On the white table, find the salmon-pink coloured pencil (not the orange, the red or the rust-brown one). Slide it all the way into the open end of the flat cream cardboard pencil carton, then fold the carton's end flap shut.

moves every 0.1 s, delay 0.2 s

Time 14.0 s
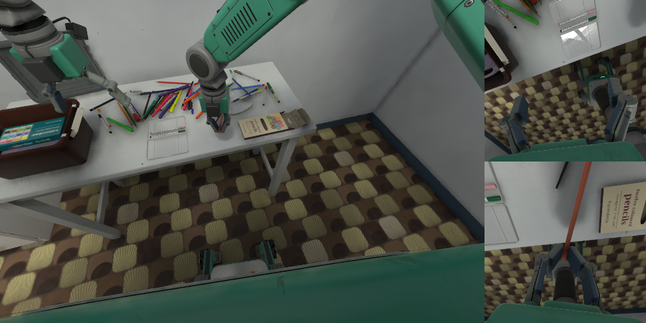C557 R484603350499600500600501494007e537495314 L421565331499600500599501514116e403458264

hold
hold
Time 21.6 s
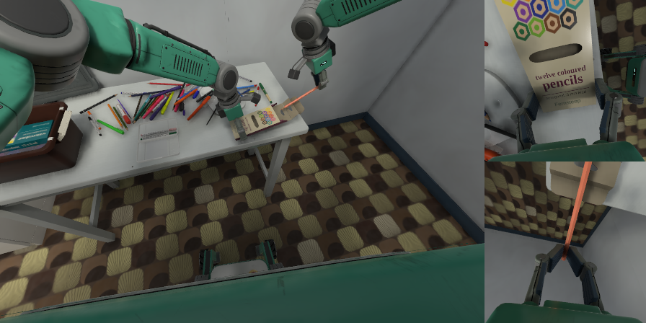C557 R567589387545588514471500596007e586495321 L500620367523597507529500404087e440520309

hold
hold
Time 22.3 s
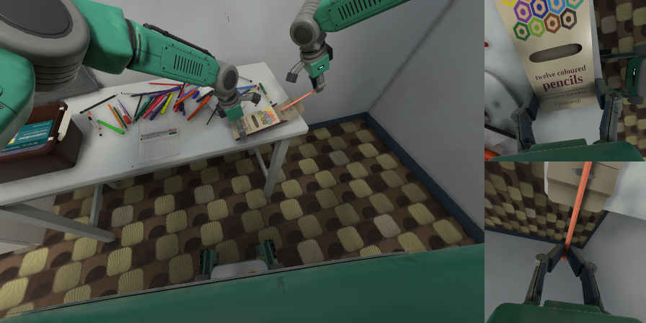C557 R566592386543589513471500596007e585497322 L500620367523597507529500404087e440521309

R496512497498500509500
R496512498497500509500
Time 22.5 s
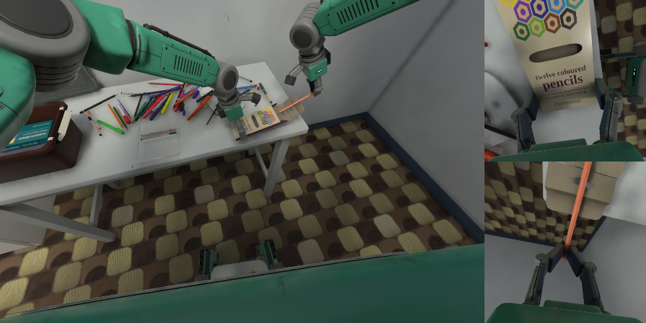C557 R565595386540591512471500596007e586499322 L500620367523597507529500404087e440521309

R495511498497500509500
R489510496498500508500
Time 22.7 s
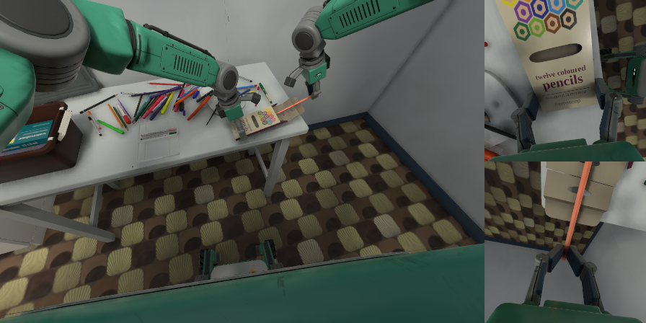C557 R564598386534593511472499596007e588500322 L500620367523597507529500404088e440521309

R483509493499500506500
R475508491e491511505
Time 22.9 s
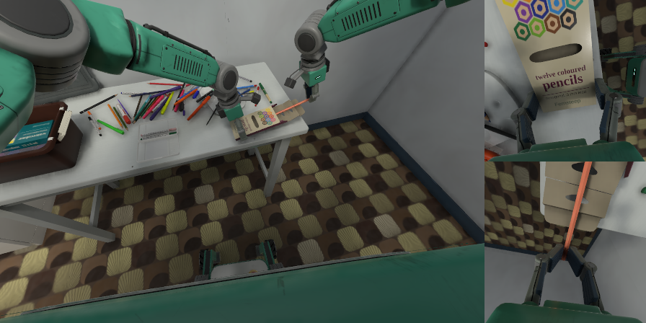C557 R563601386529595509472500596007e591503323 L500620367523597507529500404088e440521309

R470506490e484510506
R467506489
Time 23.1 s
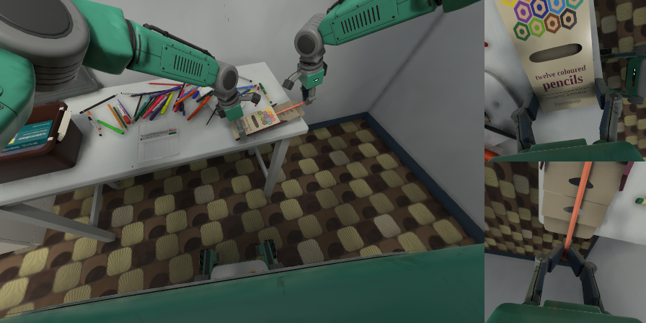C557 R560604384523597507472499596007e590504323 L500620367523597507529500404087e440521309

R466506489
R470505490500500501500
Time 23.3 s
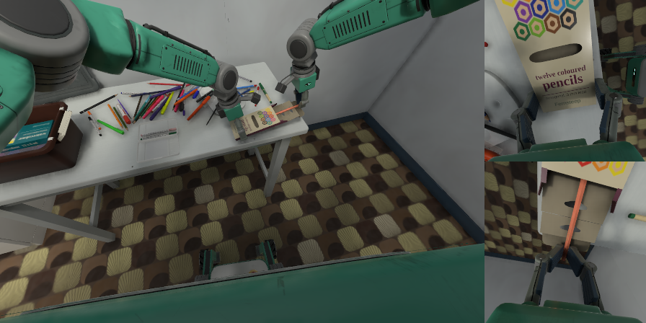C557 R553606383522597507472499596007e587506324 L500620367523597507529500404087e440521309

R474504491
R479503493
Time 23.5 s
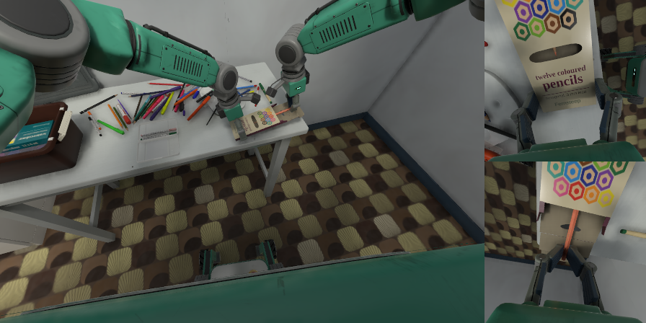C557 R546608380523597507472499596007e582506325 L500620367523597507529500404088e440521309

R483502494500500500509
R490500496
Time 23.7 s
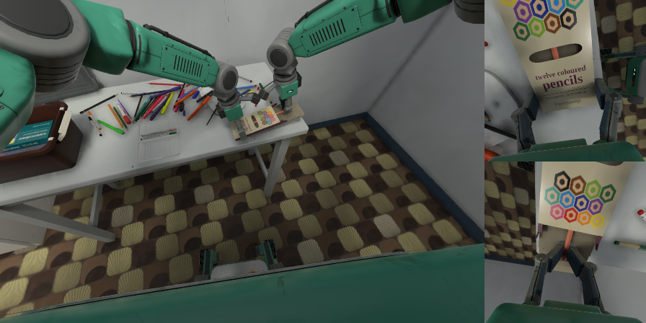C557 R540609379522597507472499596007e579507326 L500620367523597507529500404087e440521309

R497499498
hold
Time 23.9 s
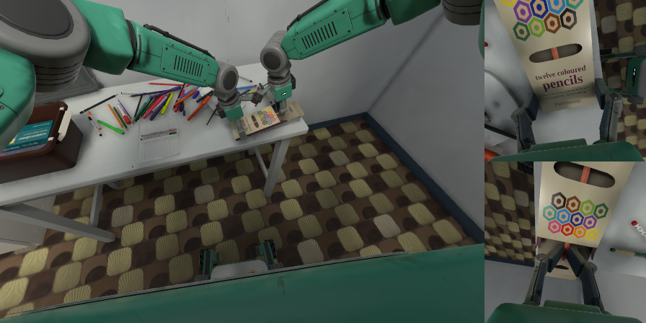C557 R537610377522597507472499596007e576508326 L500620367523597507529500404087e440521309

R501498499
R507496501
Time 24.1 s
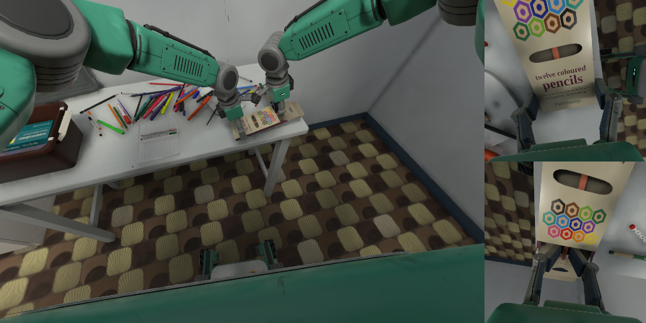C557 R536610377522597507472499596016e575508326 L500620367523597507529500404087e440521309

R514493503e512502500
R517493504e513504501
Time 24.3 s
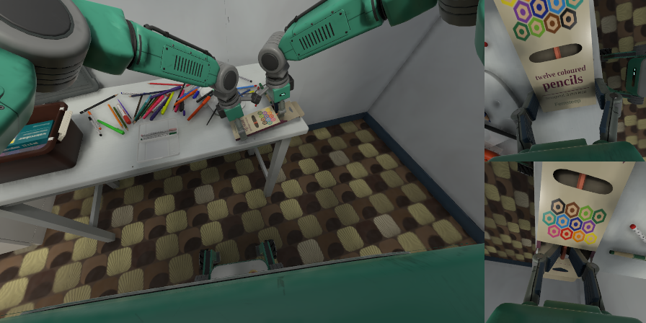C557 R536610377522597507472499596016e575508326 L500620367523597507529500404087e440521309

R515494503
R508495501
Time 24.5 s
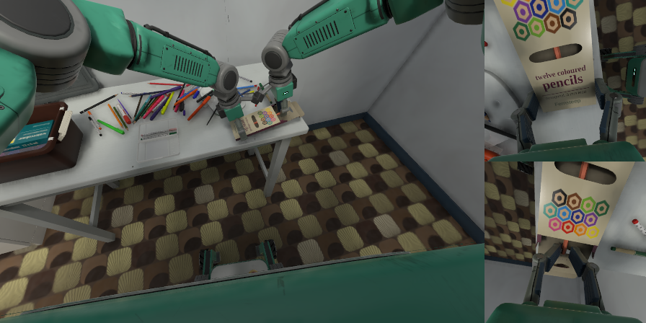C557 R539609378522597507472499596016e578507326 L500620367523597507529500404087e440521309

R502497500
hold
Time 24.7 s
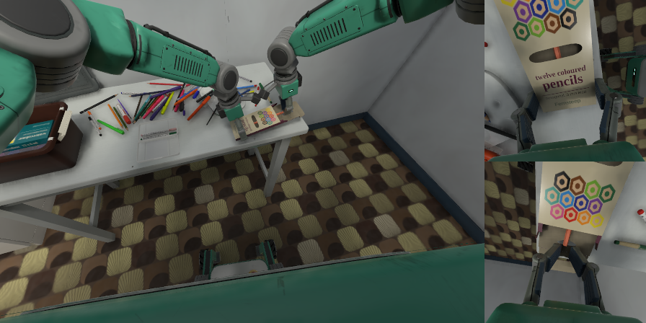C557 R543608379522597507472499596016e581507325 L500620367523597507529500404087e440521309

R499498499500500499484
hold
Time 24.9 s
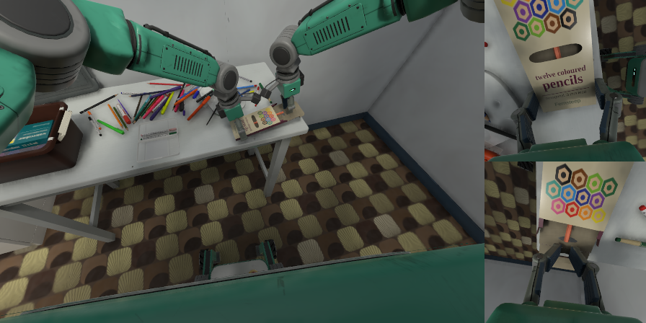C557 R543608379522597507472499596016e581507325 L500620367523597507529500404087e440521309

R499498498500500500500
hold
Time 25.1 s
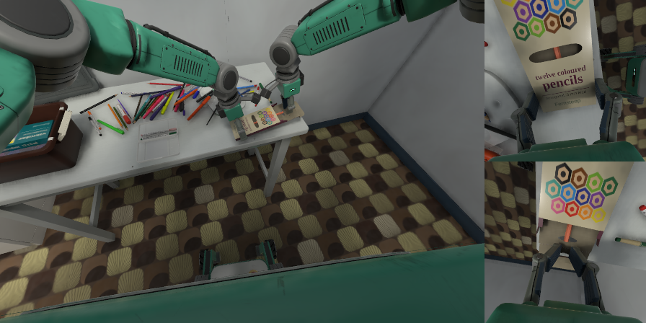C557 R543608380522597507472500596016e581507325 L500620367523597507529500404087e440521309

hold
hold
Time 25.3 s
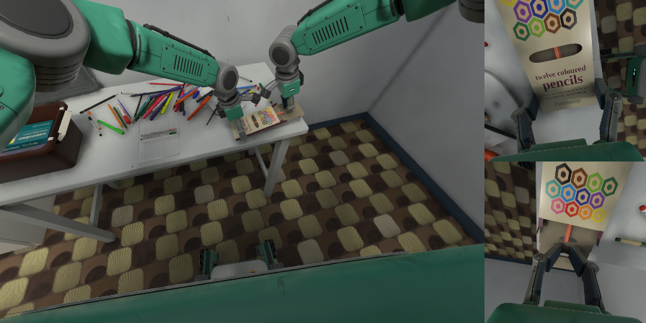C557 R543608379522597507472500596009e581507325 L500620367523597507529500404087e440521309

R498498499
R492500497
R485502494
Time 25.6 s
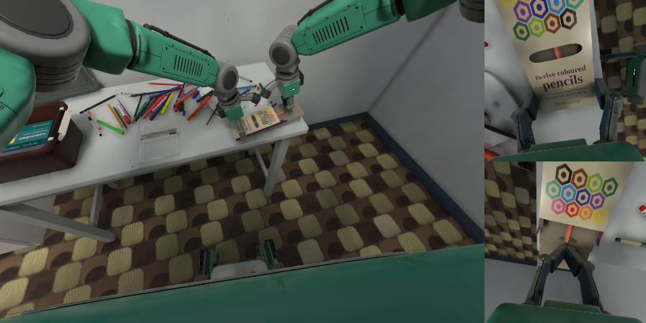C557 R543608379522597507472500596000e581507325 L500620367523597507529500404087e440521309

R482503493
R483503494
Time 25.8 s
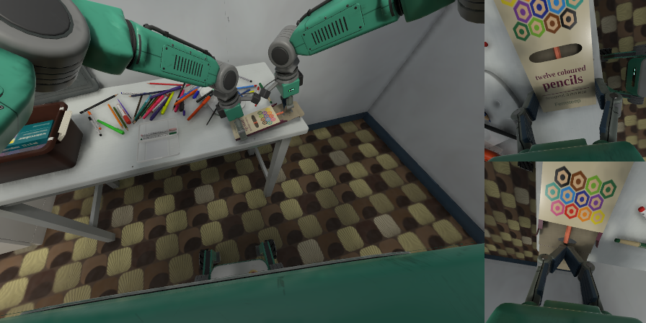C557 R542608379522597507472500596000e580507326 L500620367523597507529500404087e440521309

R490501496
hold
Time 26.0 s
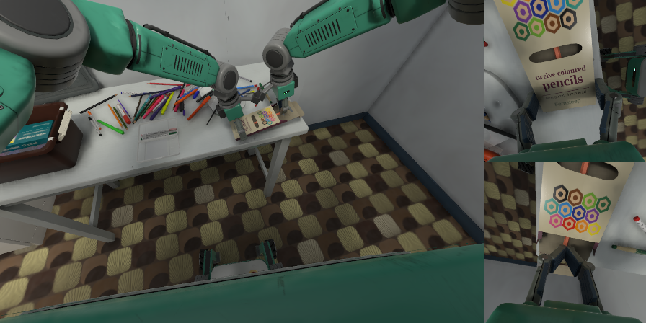C557 R538609378522597507472500596000e577507326 L500620367523597507529500404087e440521309

R499498499
hold
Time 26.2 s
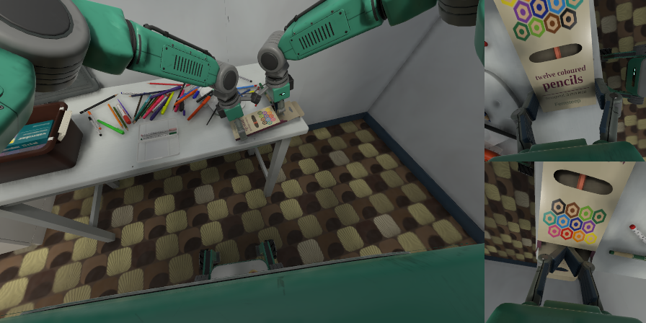C557 R536610377522597507472500596000e575508326 L500620367523597507529500404087e440521309

R501496499500500501500
R508488501499500504500
R516480504497500509500
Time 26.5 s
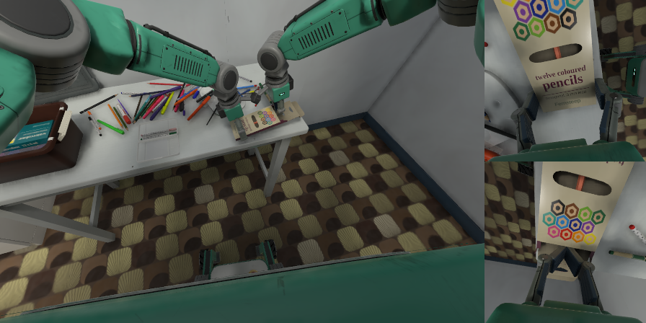C557 R536610377522597507472500596000e575508326 L500620367523597507529500404087e440521309

R523480506496500513500
R527485507495500516500e550511495
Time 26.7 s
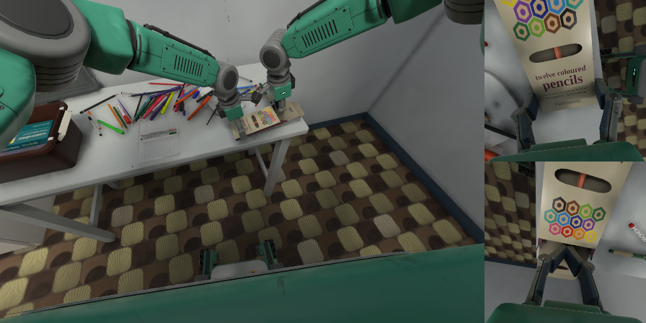C557 R537608377519598506472500596000e578507325 L500620367523597507529500404087e440521309

R529492507495500518500
R530497508495500518500
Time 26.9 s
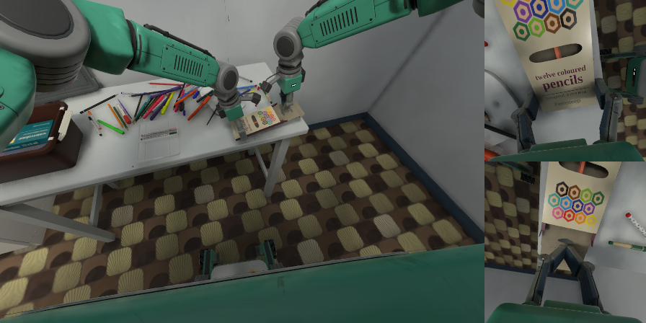C557 R542604379510599503472500596000e588506324 L500620367523597507529500404087e440521309

R529498508495500517500
R528497507495500517500
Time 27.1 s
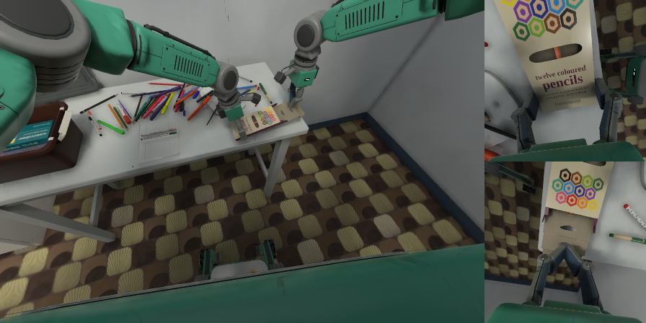C557 R547602381500600500472500596000e599509323 L500620367523597507529500404087e440521309

R527498507495500518500
R525501506495500518500
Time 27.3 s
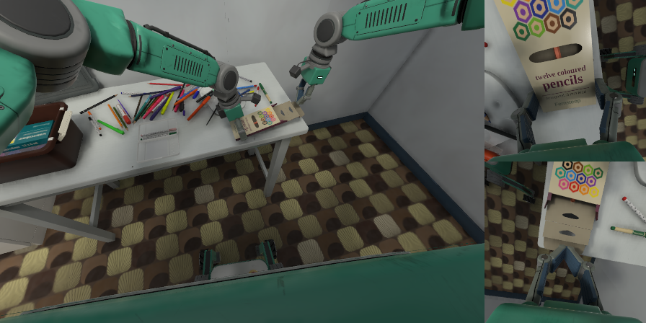C557 R555602383483598495472500596000e608513321 L500620367523597507529500404087e440521309

R514512503495500516500
R500523499496500514500
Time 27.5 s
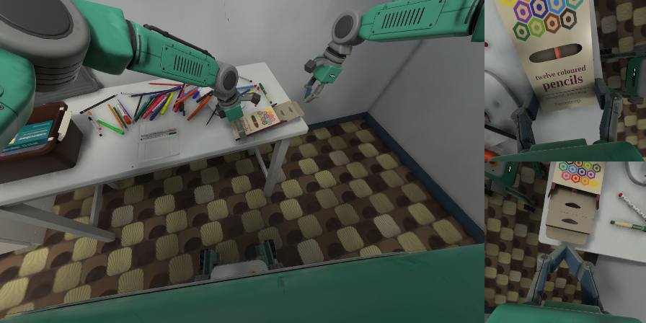C557 R561602385470595491472500596000e614519319 L500620367523597507529500404087e440521309

R489530496497500512500
R484531494498500509500
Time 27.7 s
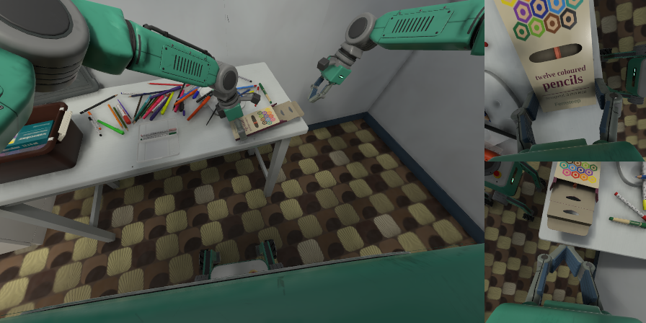C557 R565604386458590487472500596000e617525318 L500620367523597507529500404087e439521309

R482524493499500505500
R484514494
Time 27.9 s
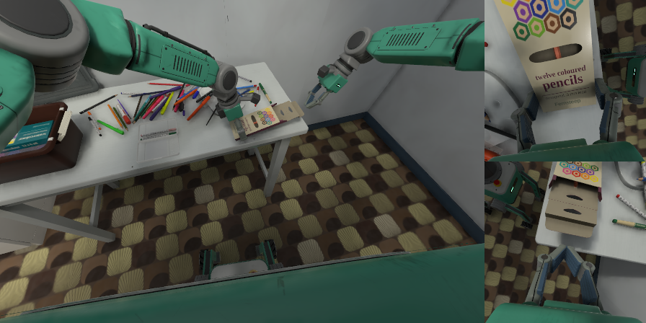C557 R564609386451586485472500596000e616532319 L500620367523597507529500404087e439521309

R491504496 L499499499498500504500
R497498498500500499500 L500500499497500508500
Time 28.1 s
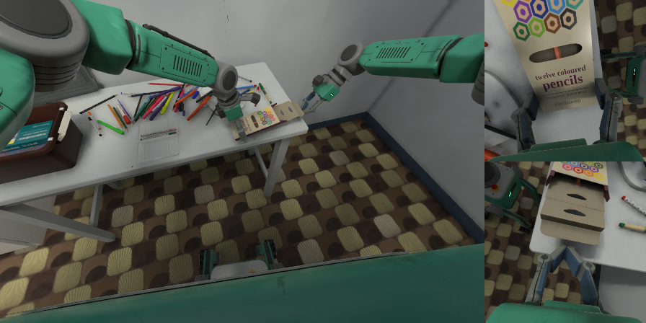C557 R559618384446582484471500596000e615537320 L500620367523597507529500404087e439521309

R500496499 L501501499497500510500
R500495499500500499500 L501502499497500511500
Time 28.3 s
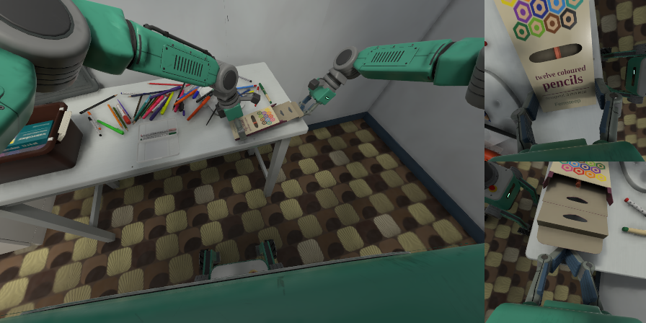C557 R557619384445582484471500596000e614538320 L500620367521598506529500404087e441521309

L501502498497500511500
R500496499 L500502498498500509500
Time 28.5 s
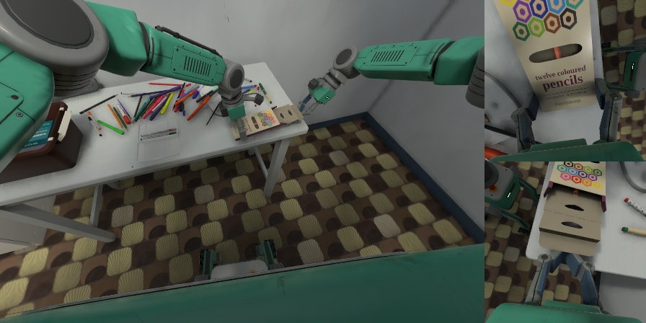C557 R557619384446583484472500596000e614537320 L500621367513599503529499404087e446523308

L500500499499500505500
hold
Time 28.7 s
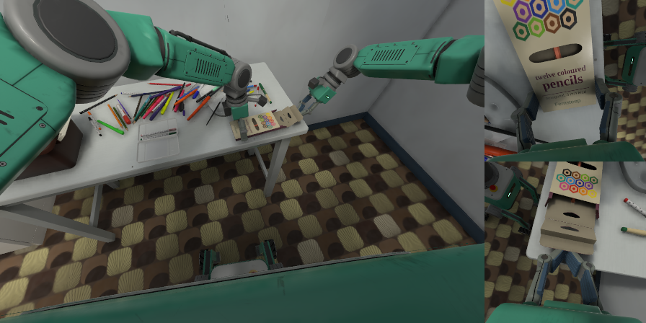C557 R557618384446583484472500596000e614537320 L500622367505600501529499404088e451526307

hold
hold
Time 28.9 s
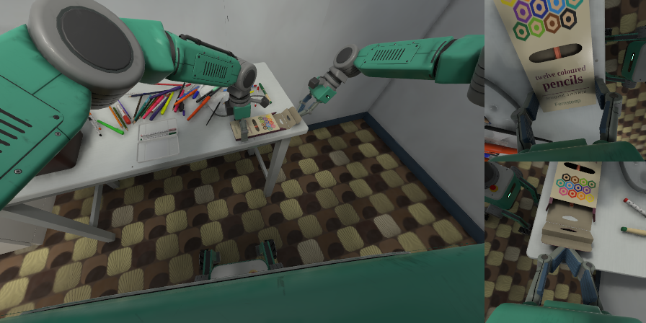C557 R557618384446583484471500596000e614537320 L501622367500600500529500404088e454527307

hold
R495492497502500495500e499495500
R490487496503500491500
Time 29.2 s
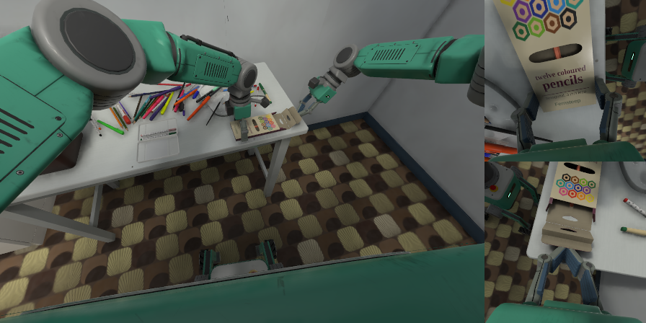C557 R557618384446583484472500596000e614537320 L501622367500600500529500404087e454528307

R486485495503500489500
R485487494504500487500
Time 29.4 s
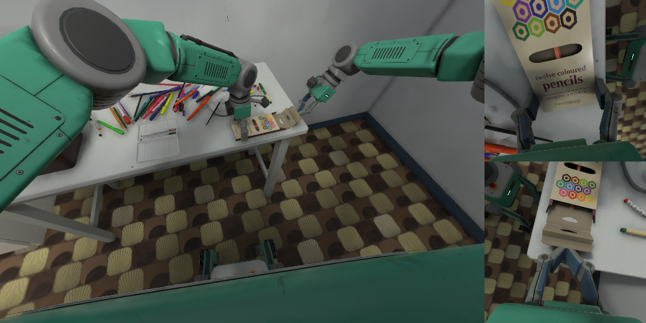C557 R557617384449584485472500596000e614535320 L500622367500600500529500404088e454527307

R483489494505500485500
R480491493505500484500
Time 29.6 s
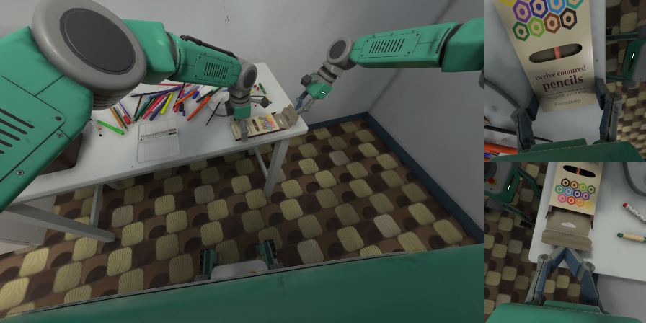C557 R553614383458590487472500596000e613530321 L500622367500600500529500404088e454528307

R479495493504500483500
R479499493504500484500
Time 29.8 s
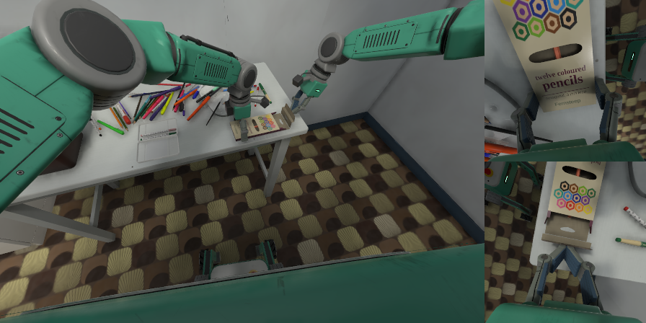C557 R549612382469595491472500596000e609524322 L500622367500600500529500404087e454528307

R480504493505500485500
R481507493504500486500
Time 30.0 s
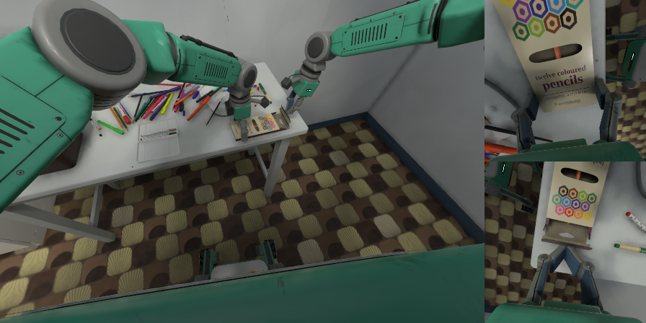C557 R545612380481598494472500596000e603518324 L501622367500600500529500404087e454528307

R482508493503500490500e471502506
R484509494502500494500
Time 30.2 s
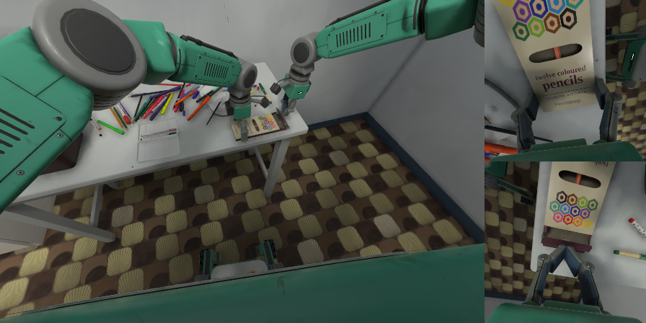C557 R541613379492600498472500596000e595514325 L501622367500600500529500404087e454528307

R489509495501500497500
R492507497
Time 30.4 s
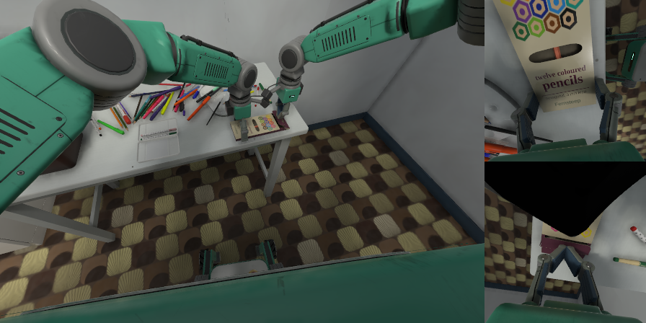C557 R537615378498600500472500596000e588514326 L501622367500600500529500404088e455528307

hold
R500498499
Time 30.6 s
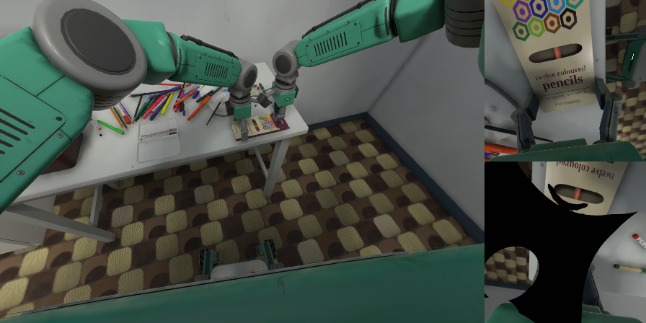C557 R535618377500600500472500596000e585515327 L501622367500600500529500404087e455528307

R506489501
R511481502
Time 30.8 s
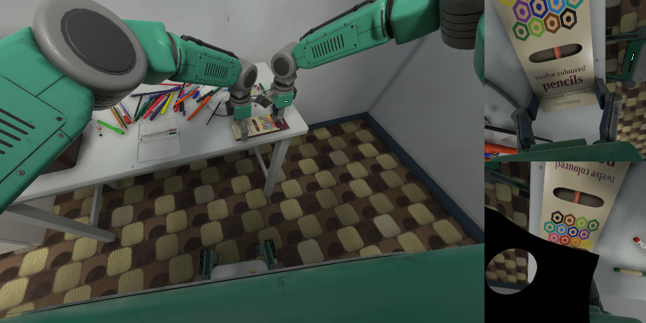C557 R534618377500600500472500596000e584515327 L501622367500600500529500404087e455528307

R513478502
R512481502
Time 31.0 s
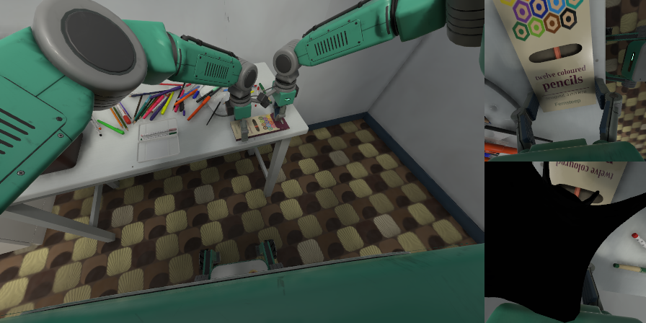C557 R536616377500600500472500596000e585514327 L501622367500600500529500404087e455528307

R507488502
hold
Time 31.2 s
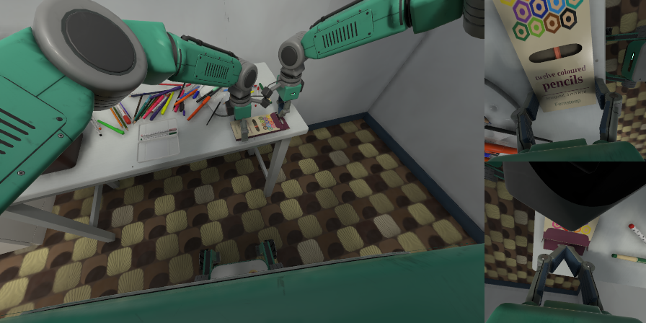C557 R538612378500600500472500596000e588511326 L501622367500600500529500404087e455528307

hold
R499498498500500499530 L499499498500500500520
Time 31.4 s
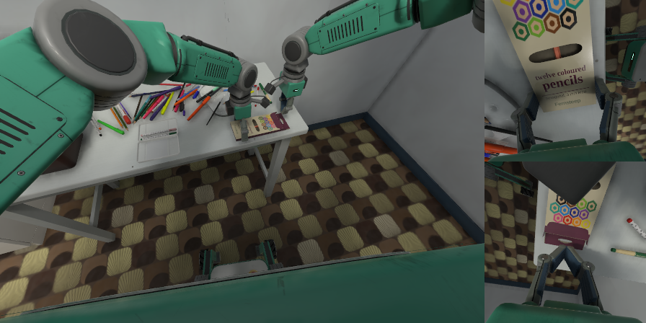C557 R540610379500600500472500596000e589510325 L501622367500600500529500404087e455528307

hold
hold
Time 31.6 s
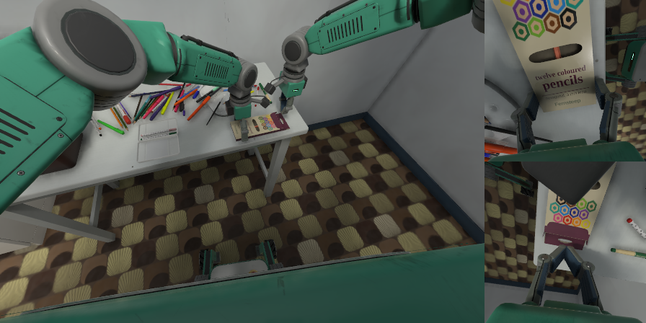C557 R540610379500600500472500596000e589510325 L501622367500600500529500404087e455528307

hold
hold
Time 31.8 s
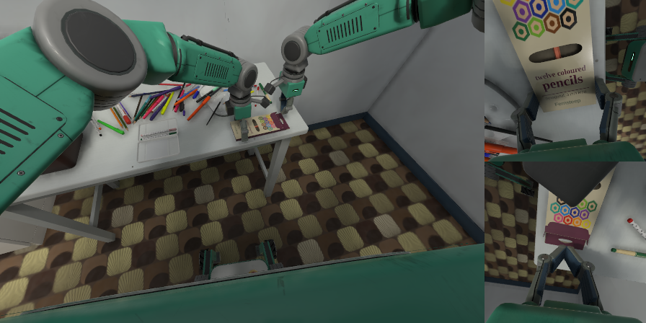C557 R540610379501600500472500596000e589510325 L501622367500600500529500404087e455528307

hold
R500497499500500500512 L499496499
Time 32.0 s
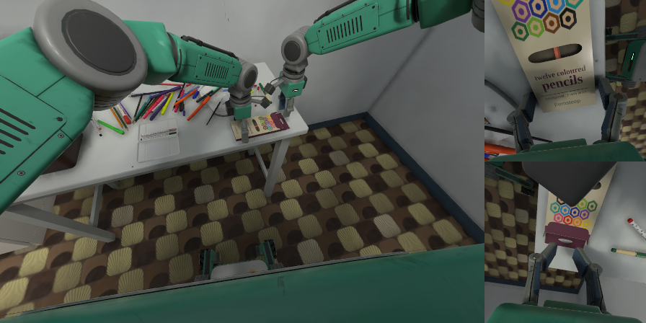C557 R540610379501600500472500596030e589510325 L501622367500600500529500404106e455528307

R504492500 L499486498
R508484502500500500522 L498474498
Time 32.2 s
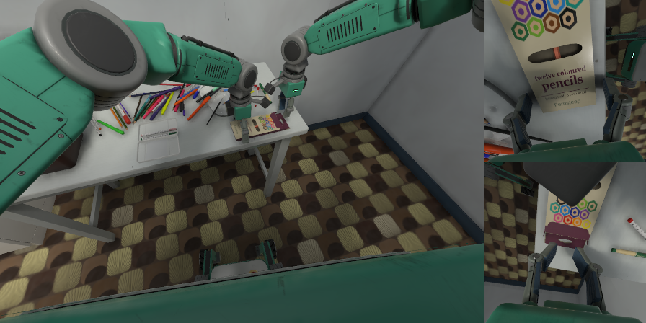C557 R540610379501600500472500596034e589510325 L501622367500600500529500404108e455528307

R513476503 L493462497
R516472503500500500526 L487456495500500500506
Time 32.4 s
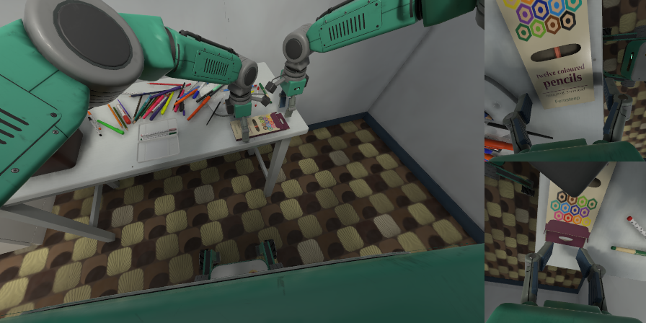C557 R542608379501600500472500596046e590509325 L501619367500600500529500404108e455526306

R517471503 L483455494
R516472504500500500515e515495494 L481458493500500500508
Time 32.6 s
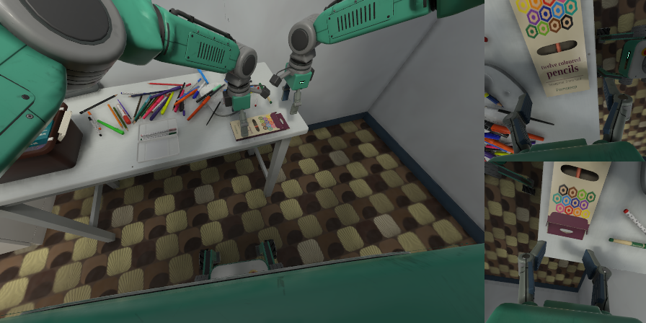C557 R545602380500600500472500596067e592507324 L499610366500600500529500404108e452519306

R513477503 L483465494
R509484502 L488475495
